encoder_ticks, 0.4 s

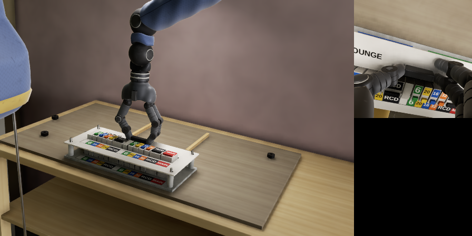R joints 97 40 -124 119 -65 -5 -112, 584 -231 90, -9 -4 -99, 13 -99 3, 49, tips 0 -25 176, 15 47 178, -15 47 180. Torso joints 870. Base. Camera -533 -772 598, 89 32 -33, 37 -93 8
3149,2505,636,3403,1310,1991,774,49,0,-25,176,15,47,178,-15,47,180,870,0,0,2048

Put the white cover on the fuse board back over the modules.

3147,2505,636,3401,1311,1990,773,34,0,-16,173,15,47,178,-15,35,178,870,0,0,2048
